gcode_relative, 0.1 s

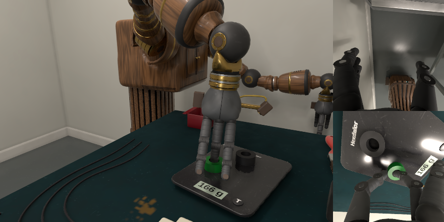R 523 -637 820, -6 -8 -100, 34 -94 6, 8, tips 0 -11 145, 23 100 132, 0 15 146, -23 103 129. L 699 234 606, 0 0 -100, 0 -100 0, 126, tips 0 76 145, 23 -74 147, 0 -74 147, -23 -74 147. Camera 711 -1101 1077, -53 79 -30, 84 55 -3

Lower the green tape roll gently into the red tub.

T1 G91 G1 X1.7 Y0.3 Z-0.1 A0.0 B0.0 C0.0 S4.7
T1 M100 (thumb) 0.0 -2.3 -0.9
T1 M100 (middle) 0.0 -3.1 -0.8
T1 M100 (ring) 0.0 -0.9 0.8
T2 G91 G1 X0.3 Y-0.2 Z0.1
